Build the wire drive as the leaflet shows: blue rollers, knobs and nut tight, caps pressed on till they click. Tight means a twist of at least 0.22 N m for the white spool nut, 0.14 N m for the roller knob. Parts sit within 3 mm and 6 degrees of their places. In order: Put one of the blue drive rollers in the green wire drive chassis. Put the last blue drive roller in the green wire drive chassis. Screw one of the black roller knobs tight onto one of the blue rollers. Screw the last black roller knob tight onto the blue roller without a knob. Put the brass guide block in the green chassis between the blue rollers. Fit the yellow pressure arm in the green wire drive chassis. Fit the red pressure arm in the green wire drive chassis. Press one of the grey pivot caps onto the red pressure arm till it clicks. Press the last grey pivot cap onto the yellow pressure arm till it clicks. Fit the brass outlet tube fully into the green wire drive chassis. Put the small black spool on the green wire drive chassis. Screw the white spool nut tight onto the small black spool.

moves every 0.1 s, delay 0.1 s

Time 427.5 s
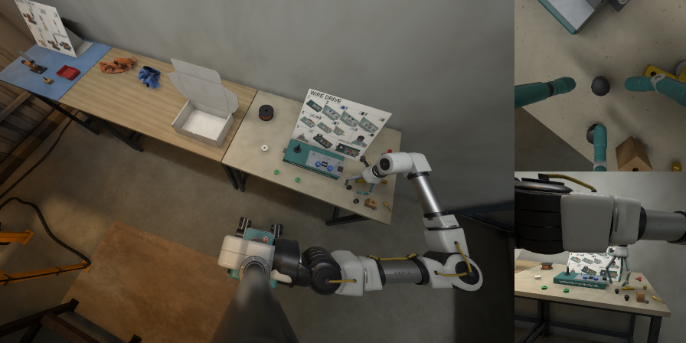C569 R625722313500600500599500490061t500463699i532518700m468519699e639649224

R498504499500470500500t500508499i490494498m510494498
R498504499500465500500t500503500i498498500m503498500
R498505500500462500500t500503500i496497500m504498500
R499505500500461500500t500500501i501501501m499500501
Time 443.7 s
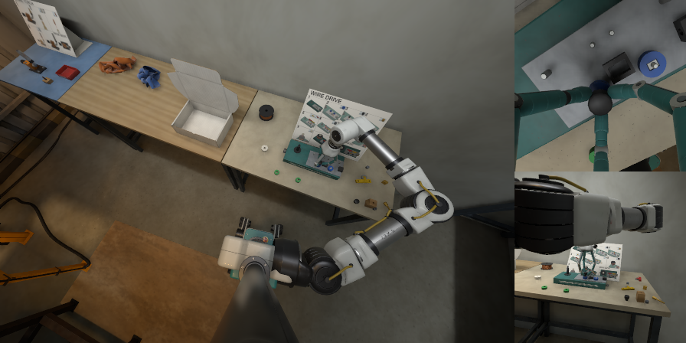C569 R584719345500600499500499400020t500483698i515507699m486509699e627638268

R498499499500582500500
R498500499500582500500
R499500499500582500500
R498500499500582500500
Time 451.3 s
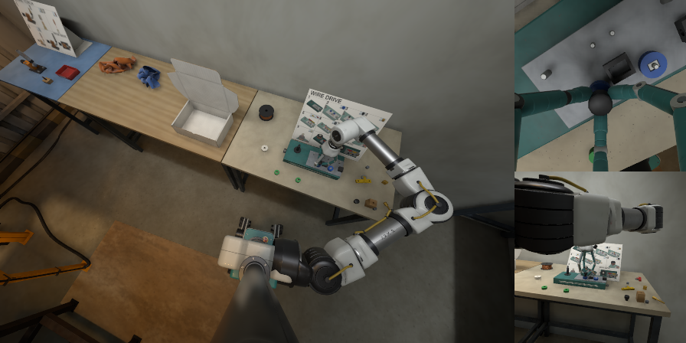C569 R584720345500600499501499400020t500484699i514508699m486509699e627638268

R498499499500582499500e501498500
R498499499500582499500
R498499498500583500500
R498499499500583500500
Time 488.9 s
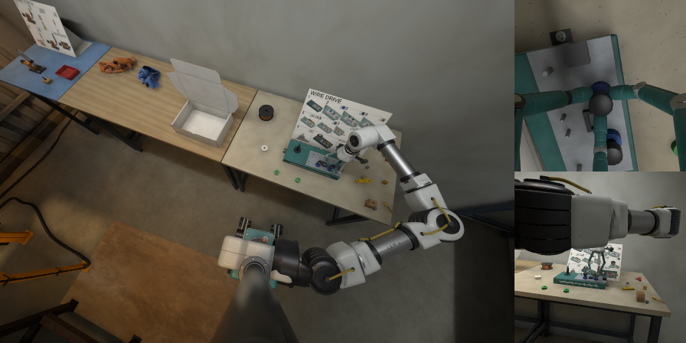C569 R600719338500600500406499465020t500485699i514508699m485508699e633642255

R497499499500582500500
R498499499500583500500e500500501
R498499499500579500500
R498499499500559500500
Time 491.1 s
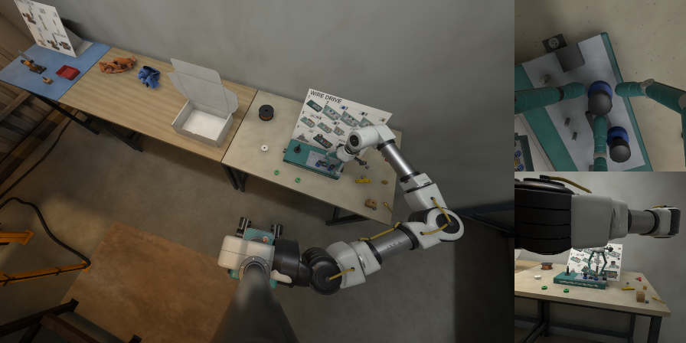C569 R600719338499600499409499459038t500475700i521513700m478512700e633642255

R498500499500418499500
R498500499500417500500e500505502
R498500499500417500500
R498499499500418500500
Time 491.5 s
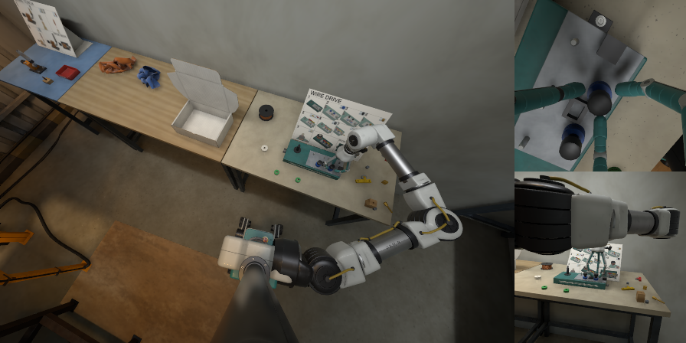C569 R600719338500600499472499404038t500475700i522513700m478512700e633642256

R498499499500418500500e500503501
R498499499500418500500
R498500499500418500500
R498500499500418500500
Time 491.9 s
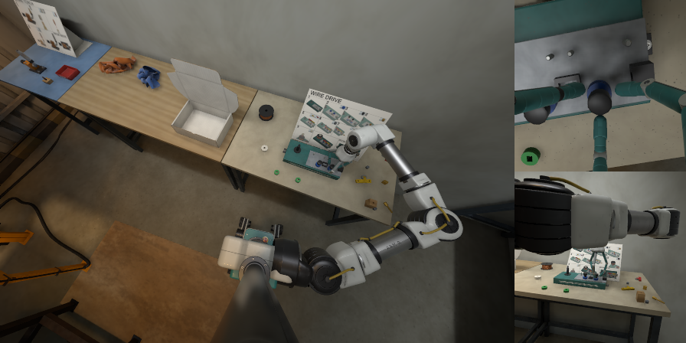C569 R600719338501600500555499417038t500475700i522513700m478512700e633643256

R499500499500418500500e501505499
R499500499500417500500
R498500499500417500500
R498500499500417500500e501505499
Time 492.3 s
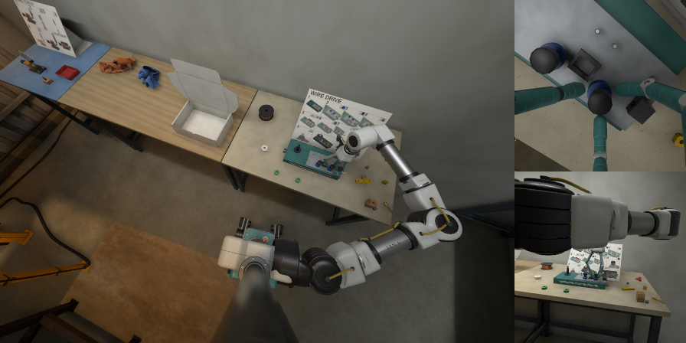C569 R600719338501600500599499489038t500475700i522513700m478512700e633643255

R498500499500418500500
R498499499500418500500
R498500499500418500500e500504501
R498500499500418500500
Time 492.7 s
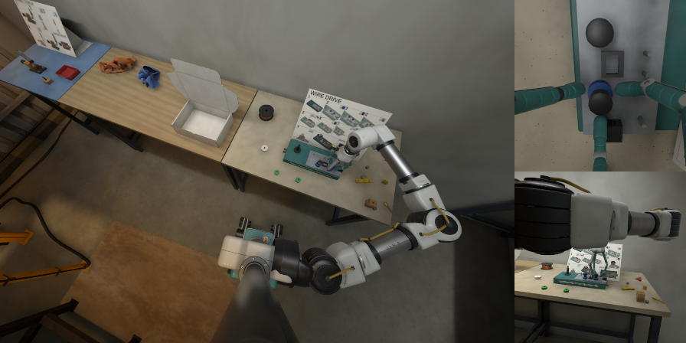C569 R600719338500600501573499569038t500475700i522513700m478512700e633644255

R498500499500422500500
R498499499500442500500
R499500499500465499500
hold
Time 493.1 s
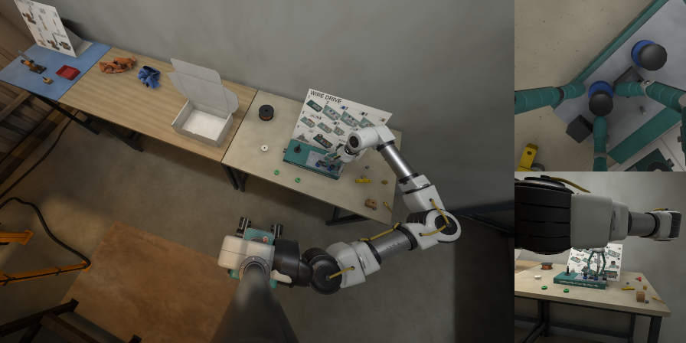C569 R600719338500600501506499600038t500475700i522513700m478512700e633645255

hold
hold
hold
Rt500503500i497498500m503498500
Rt500505500i496497500m505497500
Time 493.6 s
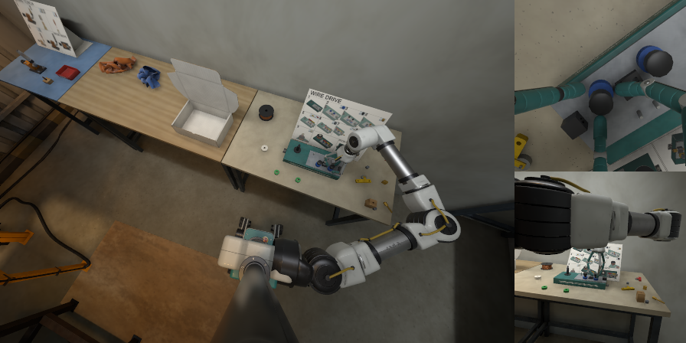C569 R600719338500600501497499600038t500475700i522513700m478512700e633645255

R498499499500501500500t500505500i496497500
Rt500505500i496497500m505497500
Rt500505500i495498500m505497500
R498500499500505500500t500505500i495498500m505497500
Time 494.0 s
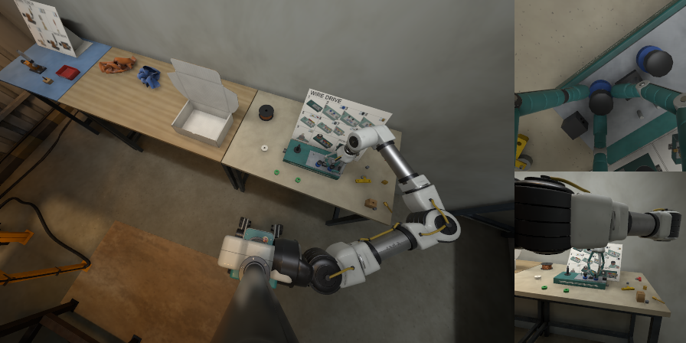C569 R600719338500600501498499600026t500481700i517510700m484509700e633645255

R498500499500524500500t500503499i496498498m505497498
R498500499500547500500t500509497i487493495m513492495e500499500
R498500499500566500500t500516494i479488491m521487491
R498500499500576500500t500518493i476487490m523486489
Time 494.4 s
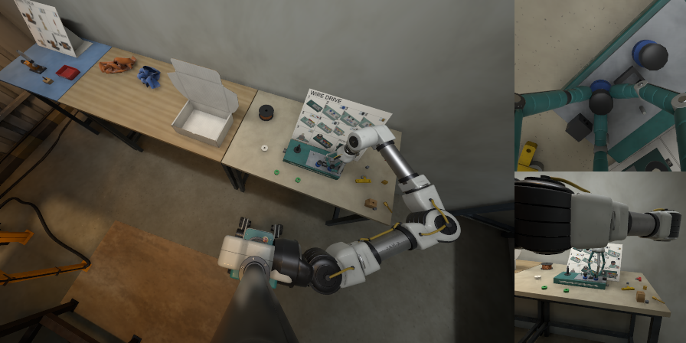C569 R600719338500600501517499599022t500483699i516508700m486509700e633645255

R498500500500580500500i476488490
R498499500501581500500m522485490
R498499500501582500500t500516494e500502501
R498499500501582500500t500517494
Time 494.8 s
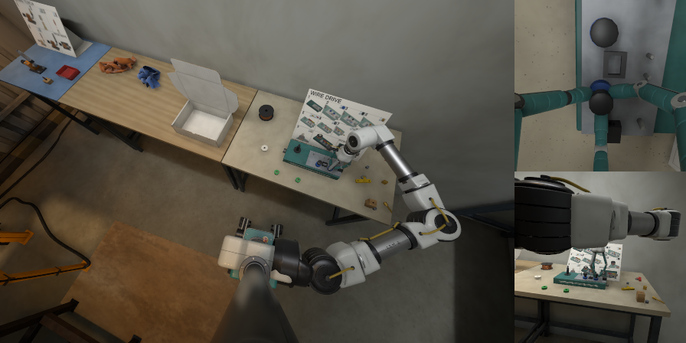C569 R600720338501600500583499556020t500484699i516508699m487509699e633644256

R498499499500583500500
R498499499500583500500e500499500
R499499499500583500500
R499499499500582500500
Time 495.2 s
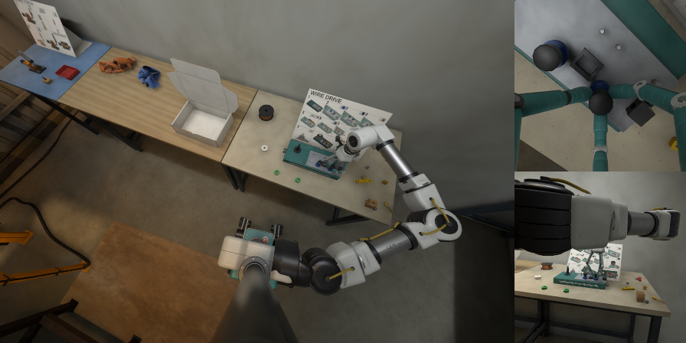C569 R600719338501600500596499472020t500484699i516508699m486508699e633643255

R499499499500582500500i476490490
R499499499500582500500e500502501
R499499499500583499500
R499499499500583499500
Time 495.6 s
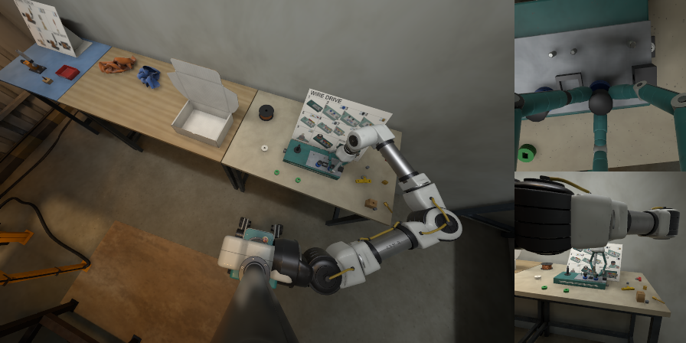C569 R600719338500600499541499409020t500484699i515508699m486508699e633643256

R499499499500583499500e500500500
R499499498500582500500
R499499498500582500500
R499499498500582500500
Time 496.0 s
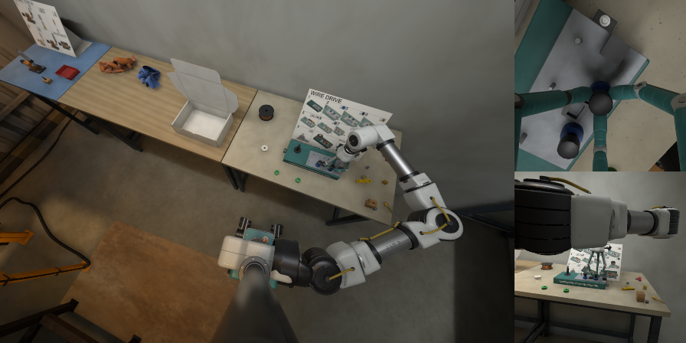C569 R600719338500600499457499410020t500484699i515508699m486508699e633642256

R498499498500582500500e500500500
R498499498500583499500
R498499498500583499500
R498499498500583500500
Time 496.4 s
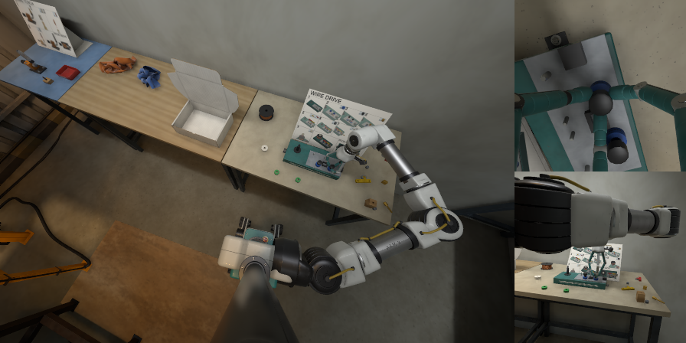C569 R600720339499600500403499475020t500484699i515509699m486508699e633642255

R498499498500582500500e501501499
R498499498500578500500
R498499499500558500500
R498499499500535500500t500516495i478488491
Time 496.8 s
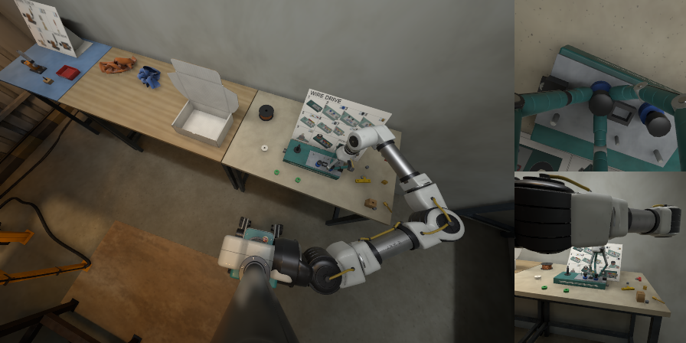C569 R600720338500600500418500557020t500484699i514509699m485508699e633641255

hold
hold
hold
hold
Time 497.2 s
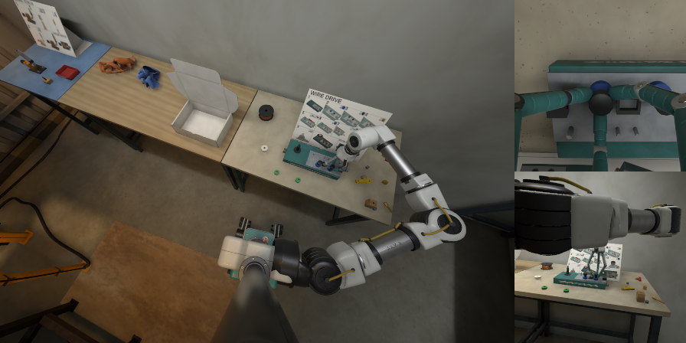C569 R600719338500600500439499579020t500484699i515508699m486508699e633641255

Rt500512496i483491494m517489493
R498499499500499500500t500504499i494497498m506496498
Rt500499500i501500500m499500500
R498499499500495500500t500499500i501501500m499501500
R498499499500475500500t500498500i501501500m499501500
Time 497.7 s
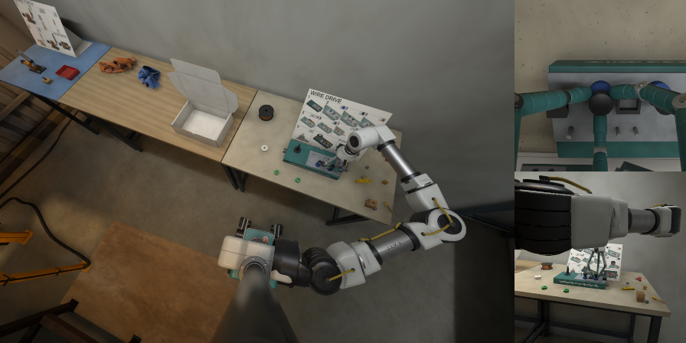C569 R600719338500600500438499579024t500482699i516509699m484509700e633641255

R498500499500452500500t500498500i502501500m499501500e500504502
R498500499500433500500t500495500i505502500m495503500
R498500499500424500500t500495500i504502500
R498500499500420500500t500496500
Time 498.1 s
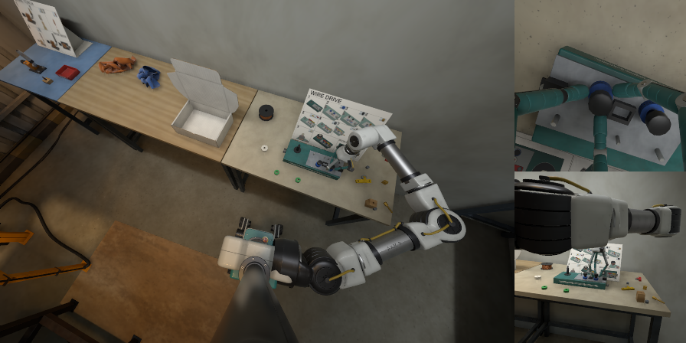C569 R600719338499600500409499542032t500478699i520511699m480511700e633641255

R498500499500419499500i501501500e500505502
R498500499500418499500
R498499499500418499500
R498499499500418500500e500502501
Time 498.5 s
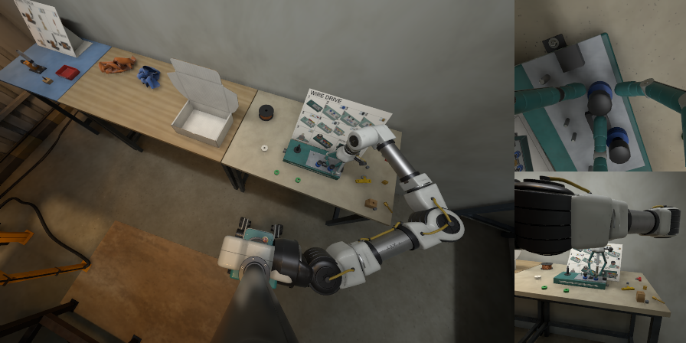C569 R600719338500600500409500459037t500475699i522512699m478512700e633642255

R498500499500418500500
R498500499500418500500
R498500499500417500500
R498500499500417500500
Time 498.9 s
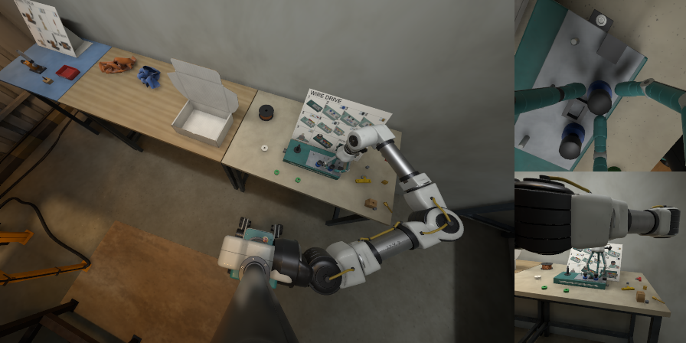C569 R600719338500600500472500404037t500475699i522512699m478512700e633642256

R499500499500418500500e500503501
R498500499500418500500
R498499499500418500500
R498500499500418500500
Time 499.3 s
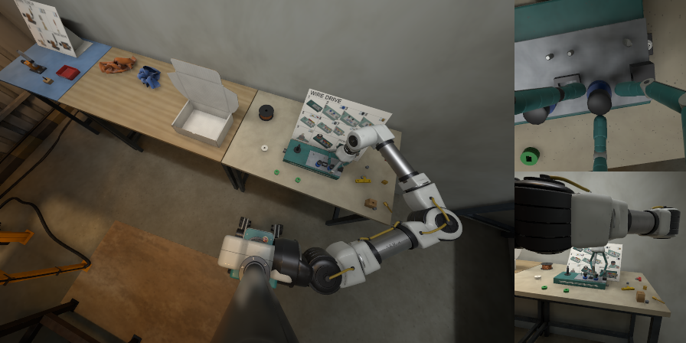C569 R600720339501600500556499417037t500475699i522512699m478512700e633643256

R499500499500418500500
R499500499500418500500e501505499
R498500499500418500500
R498500499500418500500
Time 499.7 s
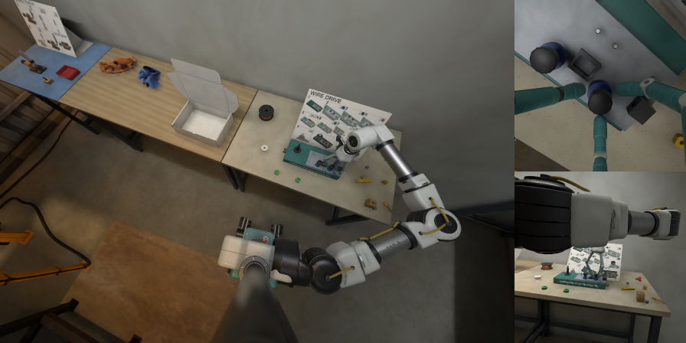C569 R600720339501600500599499489037t500475699i522512699m478512700e633644256

R498499500500418500500
R498499499500418500500e500504501
R498500499500417500500
R498500499500417500500
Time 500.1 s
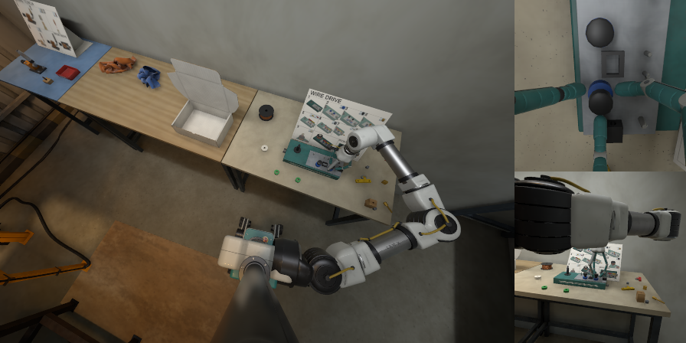C569 R600720338500600500573499569037t500475699i522512699m478512700e633644255

R498500499500421500500
R499500499500442500500
R498499499500466500500
R498500499
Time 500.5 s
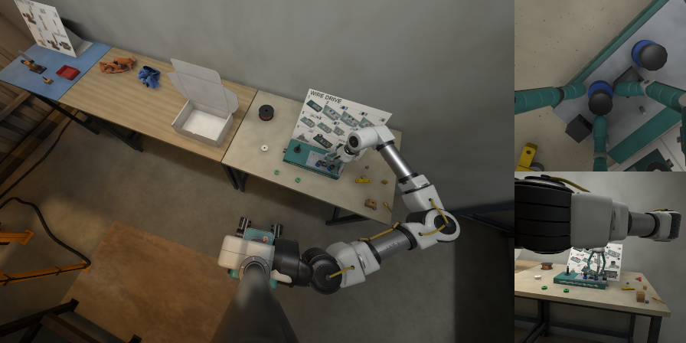C569 R600720339500600501505499600037t500475699i522512699m478512700e633645255

hold
hold
hold
Rt500502500i498499500m503498499
Rt500504500i496498500m505497499
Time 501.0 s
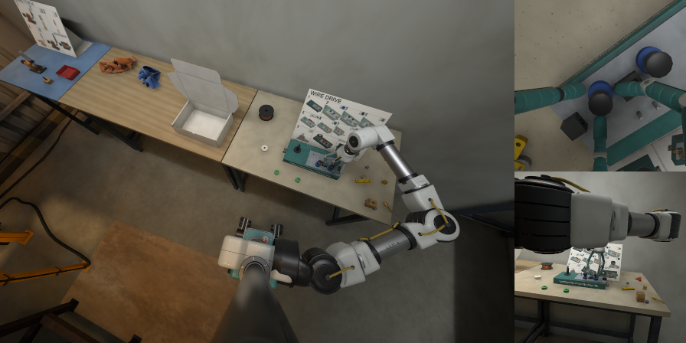C569 R600720339500600501497499600037t500475699i522512699m479512700e633645255

Ri496498500m505497500
R498499499500501500500t500504500i496498500m504498500
Rt500504500i496498500m504498500
R498499499500505500500t500504500i496498500m501500500
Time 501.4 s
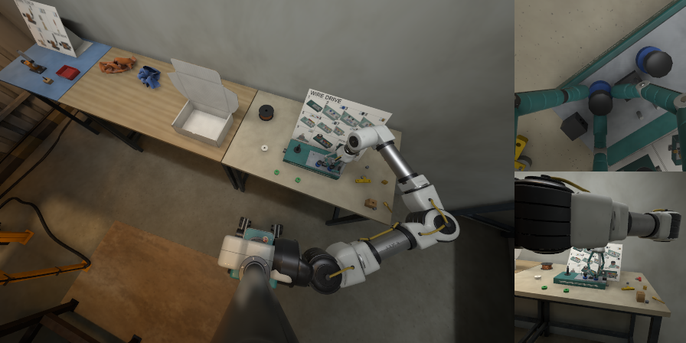C569 R600720339500600501498499600026t500481699i517510699m484509699e633645255

R498500499500524500500t500504500i499500500m499500500e500498500
R498500499500547500500t500502499i495497498m505497498
R498500499500566499500t500508497i487492495m515491495
R499500500500576499500t500514495i479489492m521487492
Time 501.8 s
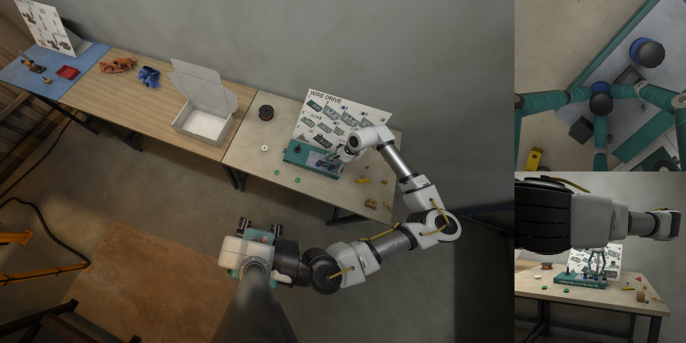C569 R600719338500600501525500597023t500483699i516508699m484510699e633644255

R498500499500580500500t500511496i483493494m516490494
R498500499501581500500t500512496i481494493m516489493e500500500
R499500499501582500500t500513495i479493492m518488492
R499499499500582500500t500515495i476492491m520486491
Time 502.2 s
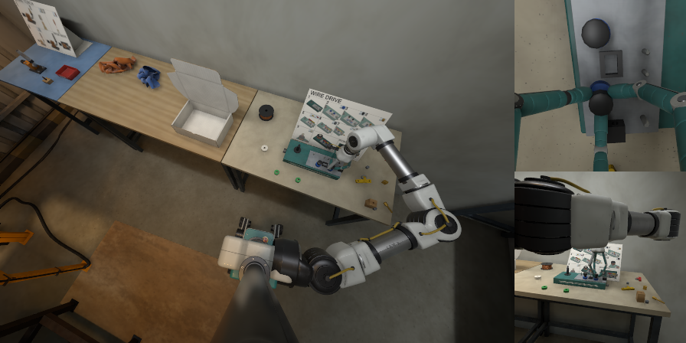C569 R600720338501600500589499546021t500484698i516507699m486509699e633644255

R499499499500582500500t500516495i476491491m521486491
R499499499500582500500
R499499499500583500500i476492491m521486491e500502501
R499499499500583500500
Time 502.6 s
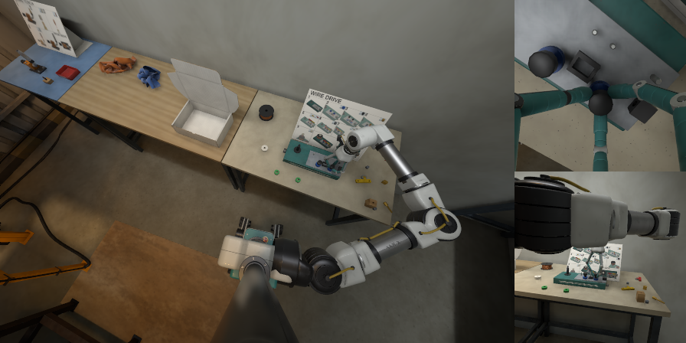C569 R600720339501600500593499463020t500484698i515507699m486509699e633644256

R499499499500583500500
R499499498500582500500e500499500
R498499498500582499500
R498500498500582499500
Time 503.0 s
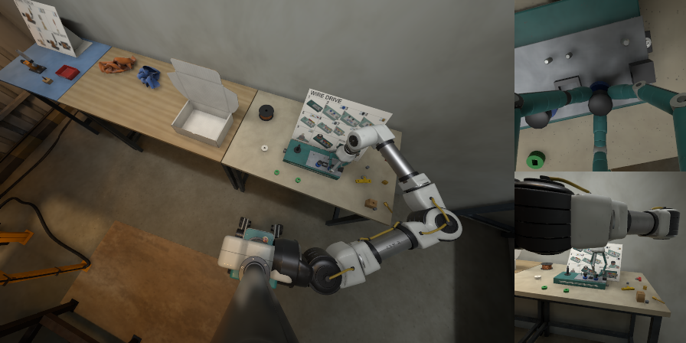C569 R600720338500600499531499405020t500484698i515507699m485508699e633643256

R498500498500583500500
R498500498500583500500i476493491
R498499498500583500500e500501501
R498499499500582500500
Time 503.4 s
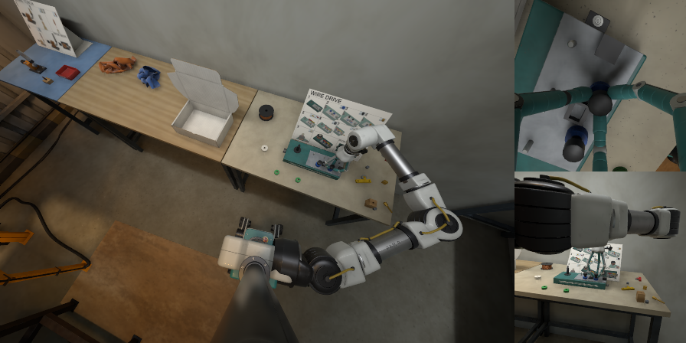C569 R600720338500600500447500415020t500484698i514507699m485508699e633643256

R498499499500582500500
R498499499500582500500
R498499499500583500500
R498500499500583500500e500500501
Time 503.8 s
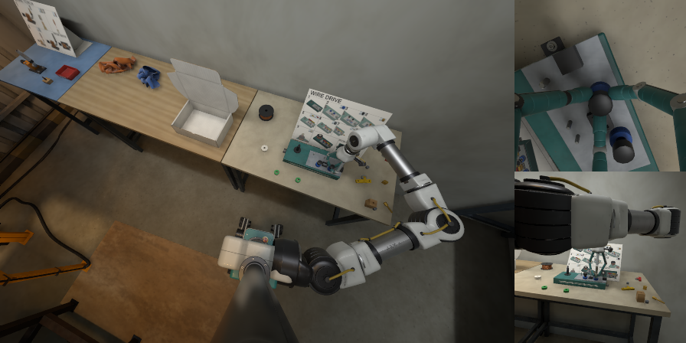C569 R600720338499600500401499485020t500484698i514508699m485508699e633642255

R498500499500583500500
R498499499500578500500
R498499499500558500500
R498499499500535500500
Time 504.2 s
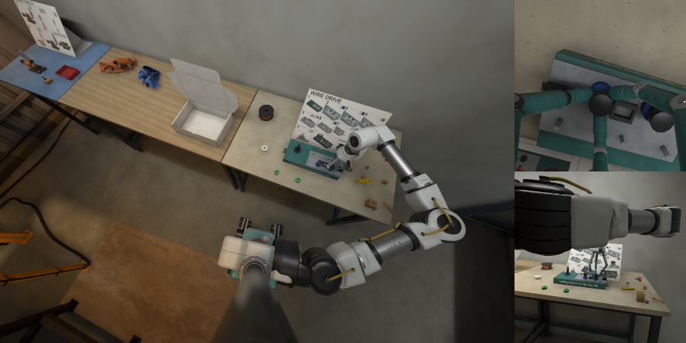C569 R600719338499600500424499565020t500484698i514508699m485508699e633641255

hold
hold
hold
hold
